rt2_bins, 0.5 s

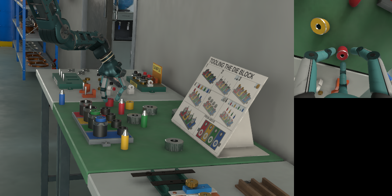R 461 298 837, 0 0 -100, -98 19 0, 45, tips 0 -31 152, 27 15 152, -27 15 152. Base. Camera -14 -1561 1296, 32 92 -23, 95 -31 6

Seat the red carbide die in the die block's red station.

0 129 128 124 128 128 128 188 128 132 128 124 127 128 132 127 128 128 128 128
